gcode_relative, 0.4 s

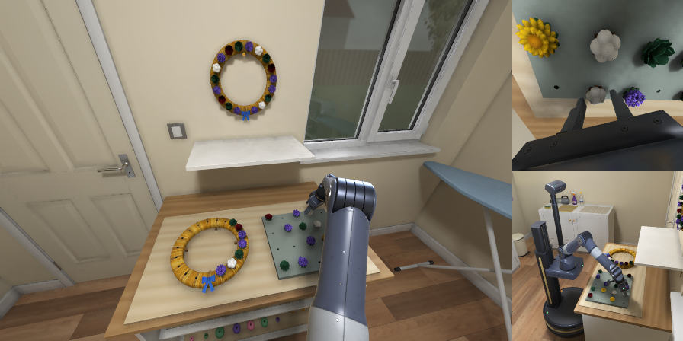R 642 -260 64, 31 15 -94, -41 91 1, 46. Base. Head -10 30. Camera 31 137 691, 85 -15 -50, -17 -98 0

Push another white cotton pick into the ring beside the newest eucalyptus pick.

G91 G1 X-0.1 Y0.0 Z-6.9 A0.0 B0.0 C0.0 S44.8
